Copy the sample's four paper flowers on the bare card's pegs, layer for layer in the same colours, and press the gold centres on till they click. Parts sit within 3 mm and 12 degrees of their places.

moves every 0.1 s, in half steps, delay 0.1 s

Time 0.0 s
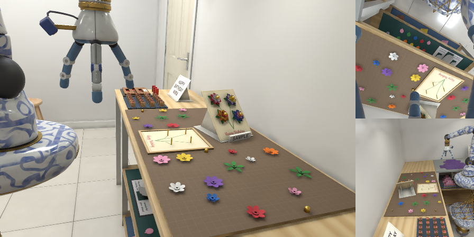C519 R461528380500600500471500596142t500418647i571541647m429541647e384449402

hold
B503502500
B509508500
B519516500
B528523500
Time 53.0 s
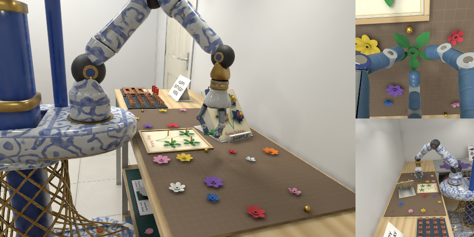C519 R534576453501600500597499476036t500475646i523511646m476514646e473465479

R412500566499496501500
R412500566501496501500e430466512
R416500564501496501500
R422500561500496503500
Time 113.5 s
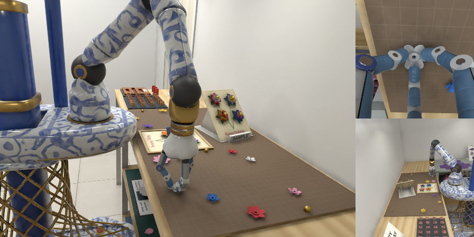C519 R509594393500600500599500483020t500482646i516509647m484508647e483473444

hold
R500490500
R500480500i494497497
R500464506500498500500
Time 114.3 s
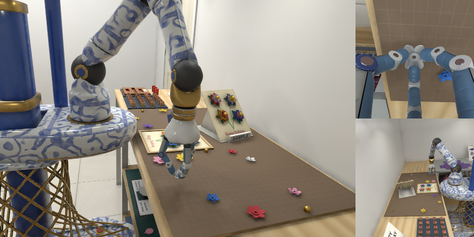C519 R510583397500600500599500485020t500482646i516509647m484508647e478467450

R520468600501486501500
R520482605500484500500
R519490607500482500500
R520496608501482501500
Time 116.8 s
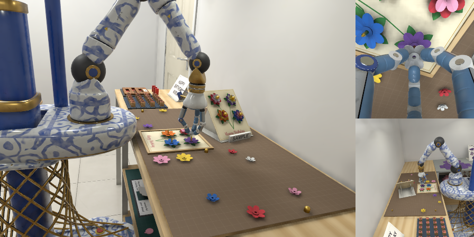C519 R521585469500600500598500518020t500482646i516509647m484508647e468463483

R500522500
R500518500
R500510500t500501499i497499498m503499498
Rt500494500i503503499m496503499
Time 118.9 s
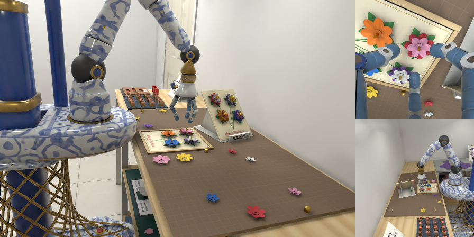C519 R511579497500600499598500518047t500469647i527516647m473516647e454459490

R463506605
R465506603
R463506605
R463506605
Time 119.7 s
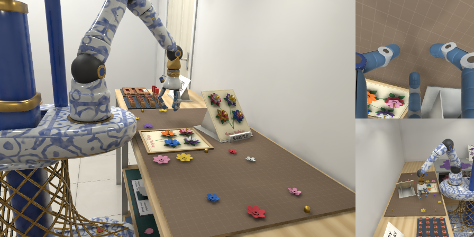C519 R495582542500600500598500517047t500469647i527516647m473516647e445465508

R466504599500500500500
R467504592
R474504576
R480504560
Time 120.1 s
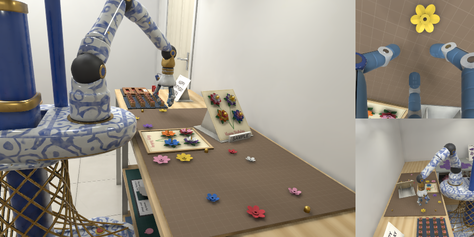C519 R488583562500600499598500517047t500469647i527516647m473516646e440472518

R486502542
R490502526
R496500513
hold
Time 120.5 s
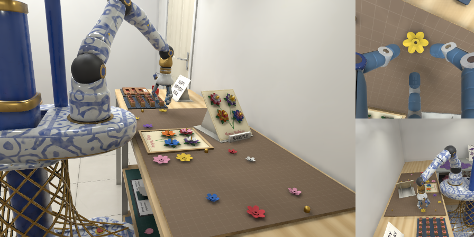C519 R486583568500600500598500517047t500469647i527516647m473516646e439474520

hold
hold
R500504500
R500512500
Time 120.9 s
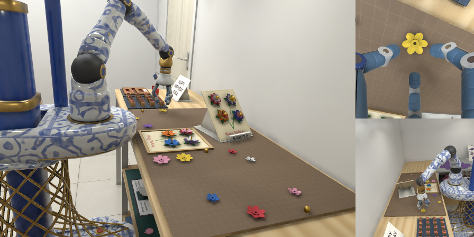C519 R486584568500600500598500517047t500469647i527516647m473516646e439474521

R499522501500498500500
R499530501500496500500
R499534501
R500534500
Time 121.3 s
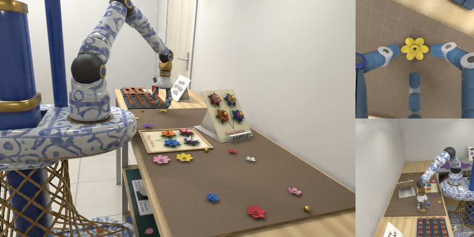C519 R486589569500600500598500519047t500469647i527516647m473516647e440476522

R500526500
R500516500
hold
R501502499
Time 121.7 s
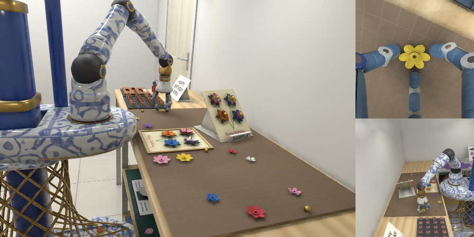C519 R486594569500600500598500519047t500469647i527516647m473516646e441479524

Rt500503500i497498500m502499500
Rt500508500i492496500m507496500
Rt500512500i489494500m510494500
Rt500512500i489494500m510494500
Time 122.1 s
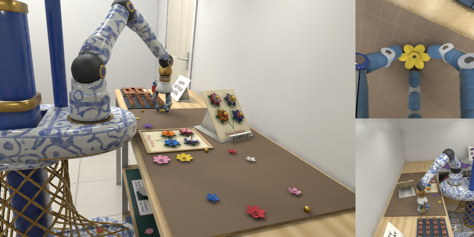C519 R486594569500600500598500519033t500476647i521512647m478512647e442479524

Rt500506500i495497500m505497500
Rt500504498i494496497m506497497
R499500499500498500500t500504498i493496496m507497497
Ri493496497
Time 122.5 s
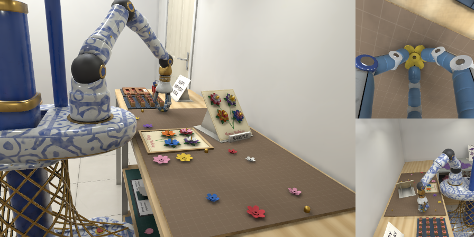C519 R486594569500600500598500520020t500482646i516509646m484509646e442479524

R500500500
hold
hold
R500490500
R500478500
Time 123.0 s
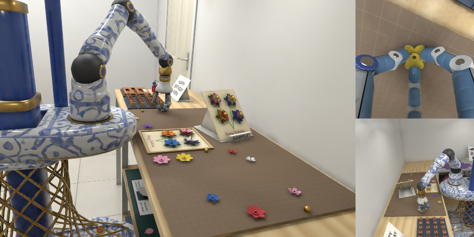C519 R486594569500600500598500520020t500483646i516509647m484509646e442479524

R501462493
R502450483
R505442462
R509442437
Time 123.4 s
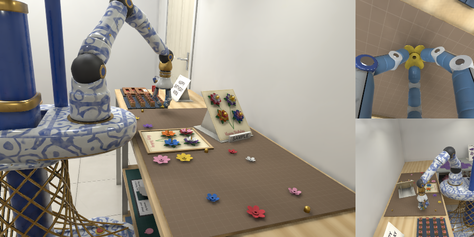C519 R486585566500600500598500520020t500483646i516509647m484509646e440472518

R513454414
R514468399e496454439
R515482392e499460442
R516490390e503466443
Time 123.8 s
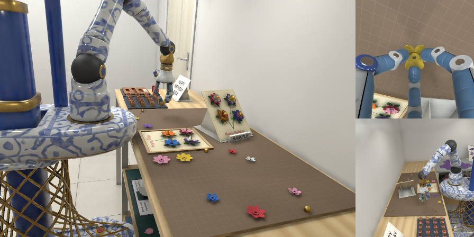C519 R489576547500600501598500520020t500483646i516509647m484509646e439462505

R516496390499502501500e508472444
R515498389e509476446
R515500389e509478449
R516500390e509482451
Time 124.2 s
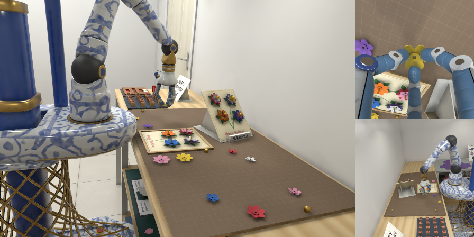C519 R492575524500600501598500519020t500483646i516509647m484509646e441456492

R516500390e508484453
R516500390
R517500396
R514500405
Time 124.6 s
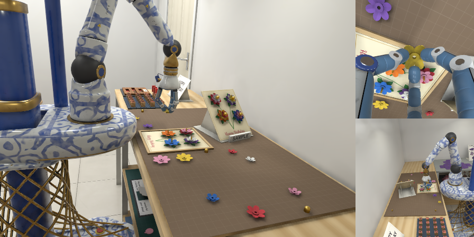C519 R496575500500600501598500519020t500483646i516509647m484509646e443453482

R511500420
R510500436
R508500456
R506500473
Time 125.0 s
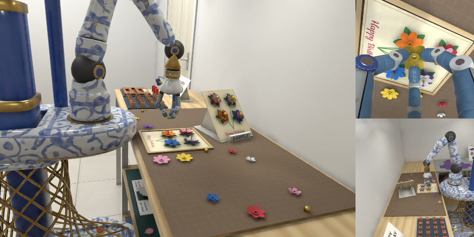C519 R499575484500600501598500519020t500483646i516509647m484509646e444452477

R502500486
hold
hold
hold
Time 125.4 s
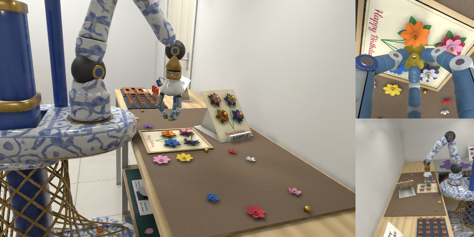C519 R499575481500600500598500519020t500483646i516509647m484509646e445452477

R499506504
R496516507
R495528509
R496536507
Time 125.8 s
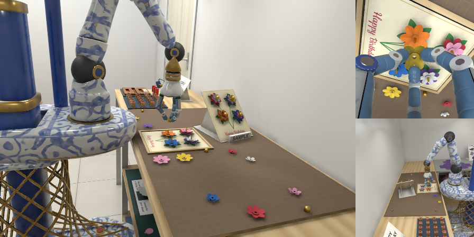C519 R498579482500600500598500519020t500483646i516509647m484509646e447453480

R497538506
R500534503
R500530500
R500526500
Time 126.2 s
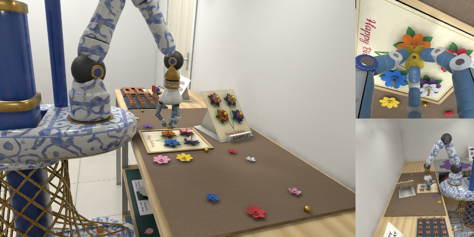C519 R498586483500600500598500519020t500482646i516509647m484509646e453456484

R500522500
R500518500
R500510500t500501499i497499498m503499499
Rt500495500i504503500m497503500
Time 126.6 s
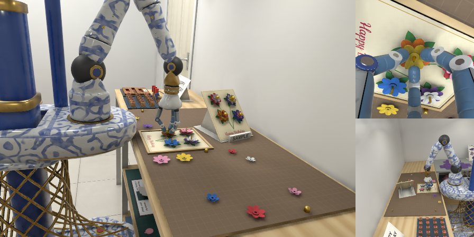C519 R498590483500600500598500519020t500482646i516509647m484509646e456458486

Rt500490500i508505500m493505500
Rt500490501i509506501m492506501
hold
Ri503502500m497502500
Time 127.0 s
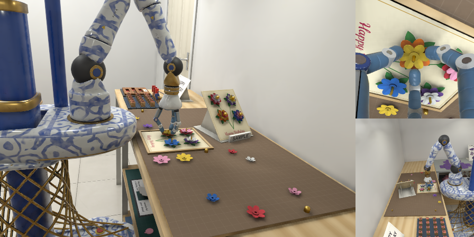C519 R498590483500600500598500519038t500472647i523514647m477514647e456458486

hold
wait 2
R500492500
R501482499t500502500i498499500m502499500
R508468494t500504499i496498499m503498499
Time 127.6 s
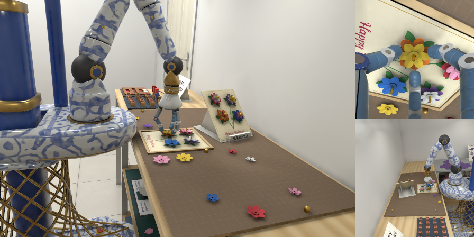C519 R498588483500600500598500519040t500472647i524514647m476514646e454457485

R518460489500502500500t500502500i498499500m501499500
R540462480500506500500t500503499i497498499m503498499e496496496
R562470468500508500500t500499500i501500500m500500501e520508505
R580482457500510500500
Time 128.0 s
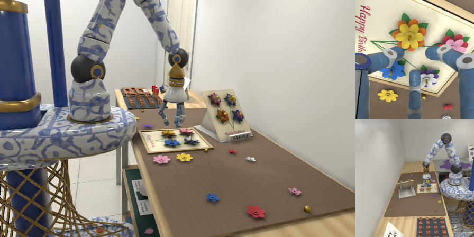C519 R506580479500600500599500516033t500475646i521512646m478513646e454456483

R588490451500512500500
R591498451500516500500
R591502451499518499500
R591506451499518499500
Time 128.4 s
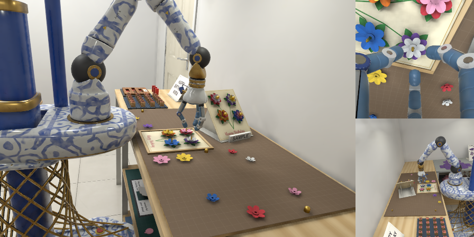C519 R526580468499600500600501505036t500474646i523513646m477513647e467463485

R591506451500518497500
R593508449500518497500
R593508449499520499500
R591508451499518499500
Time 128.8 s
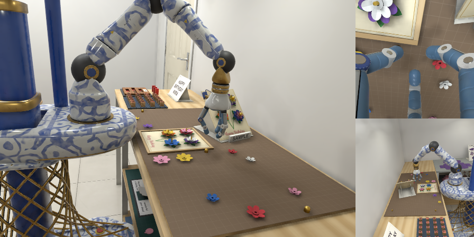C519 R546581458499600500600501491036t500474646i523513646m477513647e483474482

R590508452500516497500
R584506452500512497500
R577506457500510497500e550560472
R564506466500508497500
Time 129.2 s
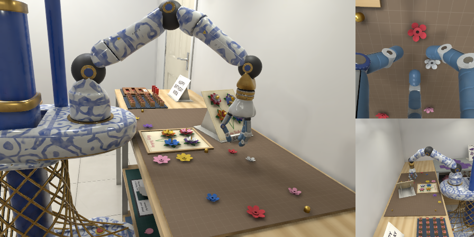C519 R564583448499600500598501481036t500474646i523513646m477513647e496487476

R551504474500506497500
R536502481
R522502488501502499500
R510500495
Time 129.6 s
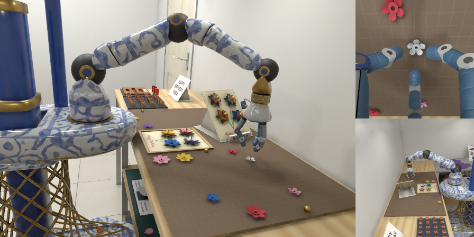C519 R572583444500600500598500479036t500474646i523513646m477513647e500493472

hold
hold
hold
R501504499
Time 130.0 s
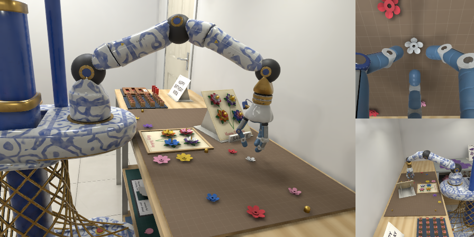C519 R572583444500600501598500478036t500474646i523513646m477513647e501494471

R501512499
R499522499500502500500
R499530499500504500500
R499534499499504499500
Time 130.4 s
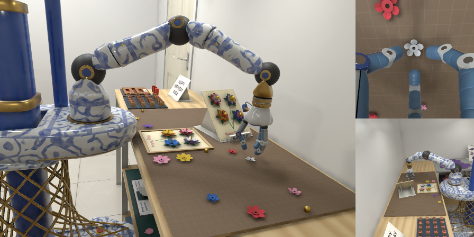C519 R572588443500600501597500477036t500474646i523513646m477513647e502496471

R500534500
R499526501500502500500
R500516500
R500508500
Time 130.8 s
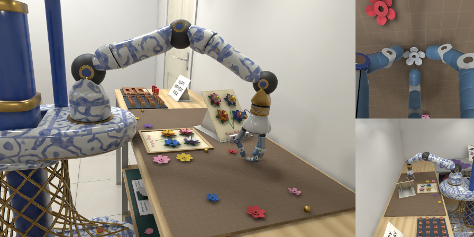C519 R572593443500600500597500475036t500474646i523513646m477513647e503499471

hold
hold
Rt500502501i498499501m503498500
Rt500508501i494497501m508495500
Rt500512500i490494500m511494500
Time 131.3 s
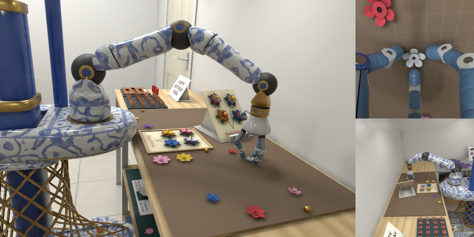C519 R572594443500600500597500475034t500475647i522513647m479512647e503499471

Rm507496499
Rt500504498i495497497m505497497
Rt500504498i494497497m506496497
Ri496498498
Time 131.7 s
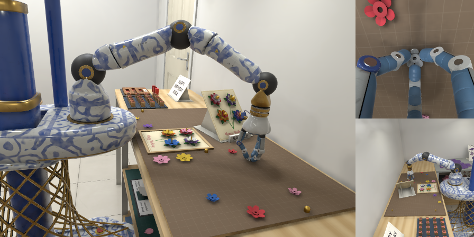C519 R572594443500600500597500475015t500485646i514507646m486508646e503499471

Rm505497498
hold
hold
R500492500
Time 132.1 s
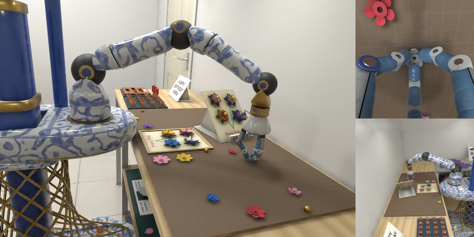C519 R572594443500600500597500475015t500486646i514506646m486508647e503499471

R500480500
R497466500500498500500
R493454505500496500500
R482440511500490500500
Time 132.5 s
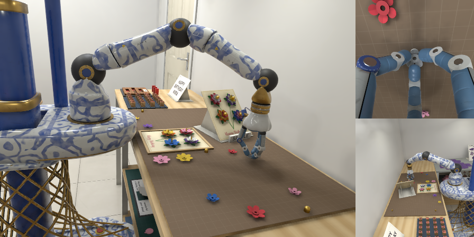C519 R572589443500600500597500476015t500486646i514506646m486508647e501495472

R467432518500486500500
R448434531500480500500e452434532
R432440541499476501500e441428535
R424452550500472503500e433428531
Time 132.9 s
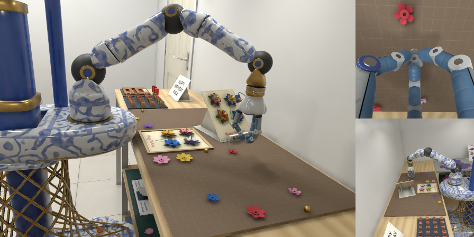C519 R563575448501600500599499488015t500486646i514506646m486508647e490481477

R420464554500468503500
R422480556500464503500
R425494561500464503500
R428504564500464503500
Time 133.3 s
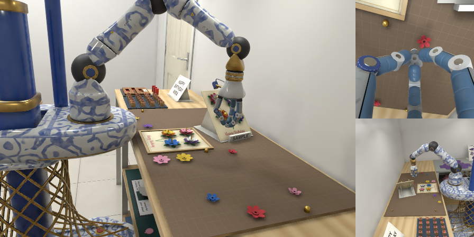C519 R547568460501600500599499512015t500486646i514506646m486508647e476467482

R429512568499464501500
R429516571500466500500
R431516572501470501500
R435516568500476503500
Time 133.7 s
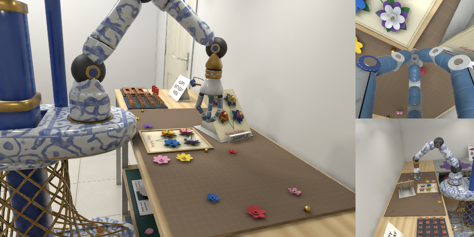C519 R531571475501600500593499537015t500486646i514506646m486508647e464461483

R443516562500480503500
R453512552501486501500
R462510541500490500500
R474506528500494500500e484498512
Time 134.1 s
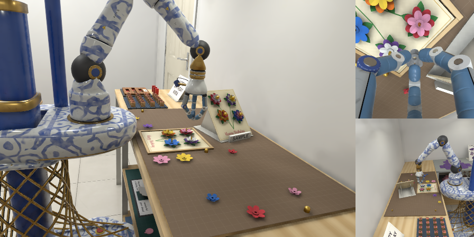C519 R521574486500600500588500548015t500486646i514506646m486508647e459459485

R484504518501496501500
R493502507
hold
R500500500
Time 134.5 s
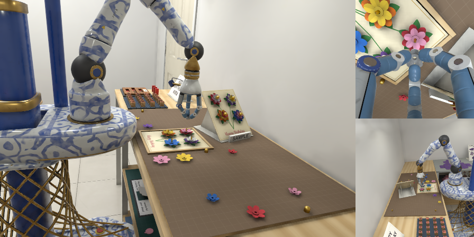C519 R517575490500600500586500551015t500486646i514506646m486508647e456458486

hold
R500500500
R499506501
R497514503
R497524503
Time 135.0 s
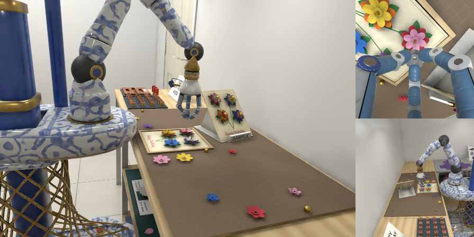C519 R516577491500600500586500551015t500486646i514506646m486508647e457459487

R497532503
R497534503
R497532500
R499528499
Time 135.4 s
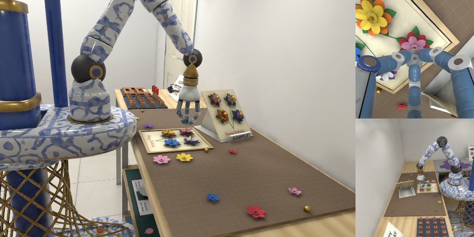C519 R516583491500600500586500551015t500486646i514506646m486508647e460461489

R500526500
R500520500
R500516500
R500508500t500499500i499501500m502499499
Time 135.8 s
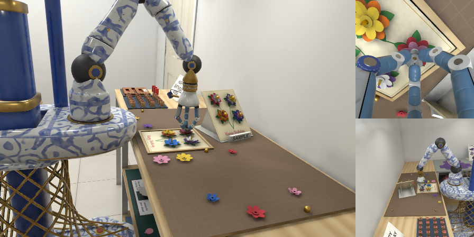C519 R516589491500600500586500551015t500486646i514506646m486508647e464463490

Rt500494500i503504500m497502499
Rt500490501i507505501m493504500
Ri507505501m493505501
R500500500m495503500
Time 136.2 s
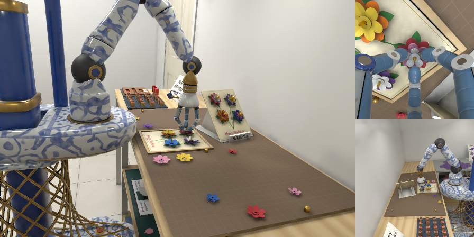C519 R516589491500600500586500551026t500478647i518510646m482510646e464463490

Rm498501500
hold
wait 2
R500492500
R499482501t500498500i501501500m499501500
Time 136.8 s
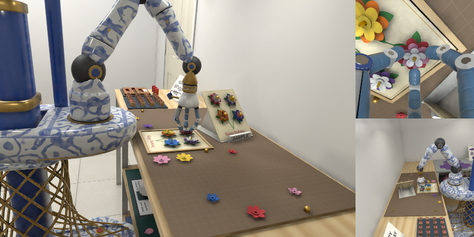C519 R516588491500600500586500551033t500476647i522512647m479512647e464463490

R492470506500498500500
R481464512m499501500
R461466524500496500500
R442476536500492500500
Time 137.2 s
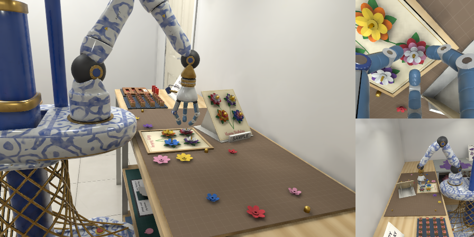C519 R513582493500600501585500552036t500474647i522513647m478513647e459460489

R428486546499490501500
R419492550499488501500
R415498555500484500500
R415502555500482500500
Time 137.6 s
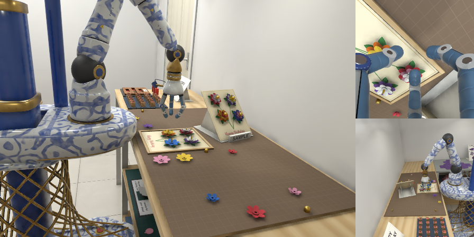C519 R495580505501600500580499560036t500474647i523513647m478513647e445454486

R413506553499482501500
R413508553500482503500
R415508555501482501500
R417508552501484501500
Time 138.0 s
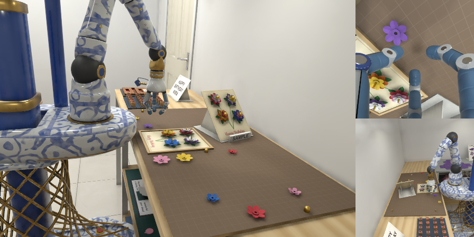C519 R476581516501600500571500571036t500474647i523513647m478513647e438453486

R423508549501488501500
R431506545501490501500e472502515
R442504536501492501500
R455504529
